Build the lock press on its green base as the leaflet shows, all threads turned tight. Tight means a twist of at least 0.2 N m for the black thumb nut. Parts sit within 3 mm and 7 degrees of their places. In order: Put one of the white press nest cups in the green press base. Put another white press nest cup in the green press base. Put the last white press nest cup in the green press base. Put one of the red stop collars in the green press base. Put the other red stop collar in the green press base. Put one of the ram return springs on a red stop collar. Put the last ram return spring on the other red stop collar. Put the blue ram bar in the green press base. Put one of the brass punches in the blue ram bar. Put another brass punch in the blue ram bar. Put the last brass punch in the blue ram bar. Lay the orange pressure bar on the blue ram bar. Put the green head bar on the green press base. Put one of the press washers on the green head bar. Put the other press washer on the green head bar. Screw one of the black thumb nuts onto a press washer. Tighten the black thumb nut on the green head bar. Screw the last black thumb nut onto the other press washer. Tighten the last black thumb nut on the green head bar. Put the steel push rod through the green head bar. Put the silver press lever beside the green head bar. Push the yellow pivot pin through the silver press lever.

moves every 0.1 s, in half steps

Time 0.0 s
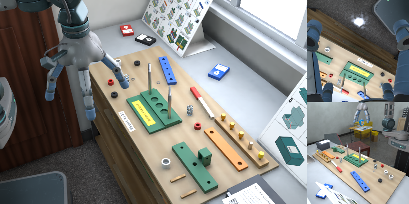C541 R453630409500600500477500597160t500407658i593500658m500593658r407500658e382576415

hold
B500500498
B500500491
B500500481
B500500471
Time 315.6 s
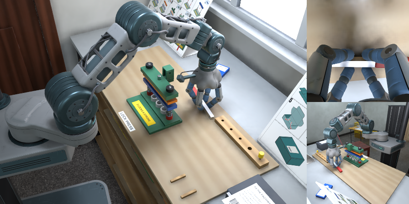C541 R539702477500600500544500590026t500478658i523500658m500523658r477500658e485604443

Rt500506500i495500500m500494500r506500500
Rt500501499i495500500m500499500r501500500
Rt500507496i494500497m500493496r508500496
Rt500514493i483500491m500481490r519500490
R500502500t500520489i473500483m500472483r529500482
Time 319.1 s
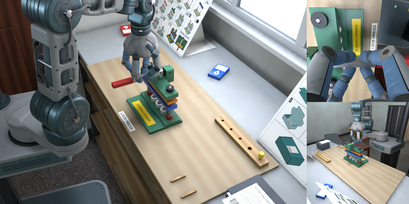C541 R484662466498600498405498531018t500482657i519500657m500519657r481500657e442577413

Rt500518490m499472483
Ri473500483m499472483
Rm498472483
R504502501m498472483
R506504503m498472483
R509504505m498472483
R509500505m498472483
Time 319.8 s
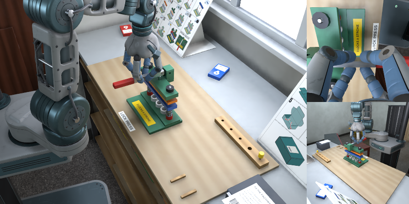C541 R485662466497600499405498531018t500482657i518500656m500519657r481500657e443577414

R510500504m498472483
R510500504m498472483
R510500504m498472483
R509500505m498472483
R509500505m498472483
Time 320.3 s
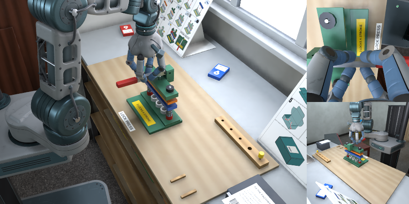C541 R488662468497600499405498531018t500482657i518500656m500519657r481500657e445578416

R510500504t500518491m498472483
R510500504501500499500m498472483
R509500505m498472483
R507500504501500499500m498472483
R507502504501500499500m498472483
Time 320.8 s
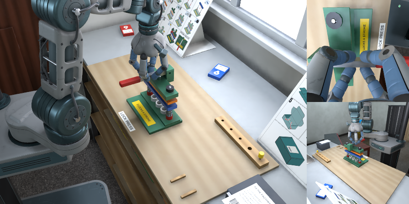C541 R490663469498600499405499531018t500482657i518500656m500519657r481500657e446578417

Rm498472483
Rm498472483
Rm498472483
Rm498472483
Rm498472483
Rt500509496i486500493m499485493r516500492
Rt500501500i501500500m500501500r501500500
Rt500498500i502500500m500502500r498500500
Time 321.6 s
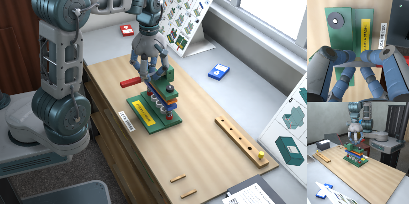C541 R491663469499600500405499531021t500480658i520500657m500521657r479500658e446578417

Rt500496500i504500500m500504500r496500500
Rt500492499i506500499m500506499r493500499
Rt500492500i507500500m500507500r493500500
Rt500495500i505500500m500504500r496500500
Rt500499500i502500500
Ri500500501
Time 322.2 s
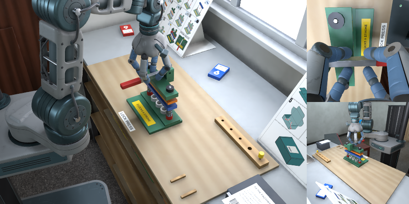C541 R491663469499600500405499531037t500472657i528500657m500528657r472500657e446578417

hold
R500494500
R500484500
R500472500
R500464500
R500466500
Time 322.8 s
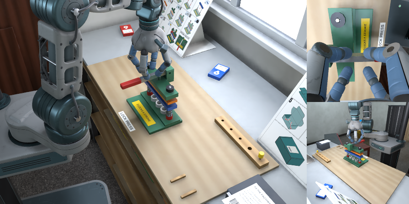C541 R491658469499600500405499531037t500472657i528500658m500528657r472500657e445578416

R500474500
R500486500
R500494500
hold
hold
Rt500502500i495500500m500498500r495500499
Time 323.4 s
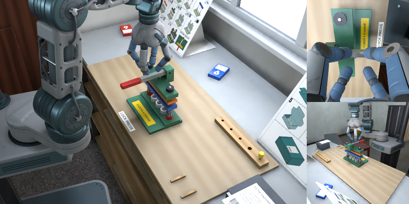C541 R491654469499600500405499531037t500472657i528500658m500528657r472500657e445577416

Ri489500496r490500502
Ri489500495r488500503
Ri489500495r488500502
Ri489500494r488500502
Ri489500494r488500501
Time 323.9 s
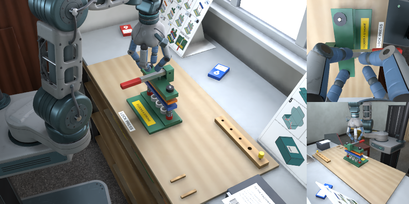C541 R491654469499600500405499531033t500474657i513500652m500526657r457500660e445577416

Ri490500494r488500501
Ri490500493r487500500
Ri490500493r487500500
Ri491500493r487500500
Ri491500492r487500499
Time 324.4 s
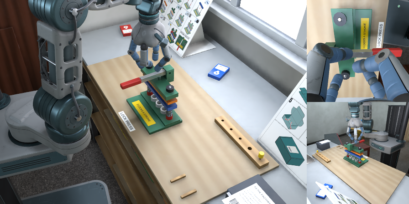C541 R491654469499600500405499531033t500474657i498500642m500526657r438500661e445577416

Ri491500492r487500498
Ri492500492r487500498
R503492497i491500490r486500497
R507480495501502499500i492500490r486500497
R522482485508512497500i492500490r487500497
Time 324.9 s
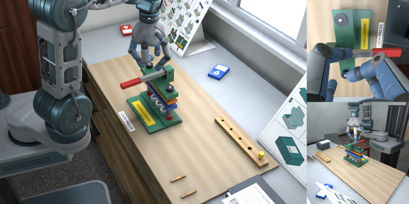C541 R492652469499600500405499532033t500474657i485500629m500526657r419500658e445577415

R544500467515526495500i493500489r490500497
R563518452519536491500i493500489r492500498
R574526446523542486500i495500490r494500498
R575528444523544483500i497500492r495500499
R575530441522544482500i498500494r495500499
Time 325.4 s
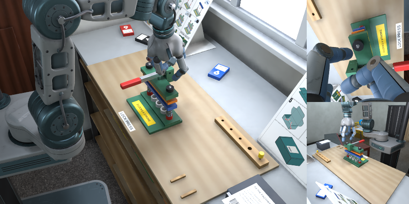C541 R507656458511598516419499559033t500474657i476500614m500526657r406500655e443577408

R577530443522546479500i499500494r496500499
R578528444520546478500i499500495r496500499
R575528444519544477500i500500495r495500498
R577530446514544475500i500500495e505508483
R577530446513546474500i500500495r496500498
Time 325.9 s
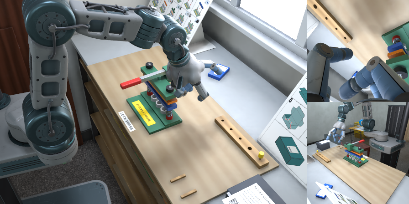C541 R528664443536590522449499586033t500474657i475500607m500526657r400500653e443578402

R574530446512546473500i500500495r497500499
R575530447509544470500i501500495r497500499
R577530448506544470500i501500495
R577530448504544471500i501500496r497500499
R577530448503546470500r497500499
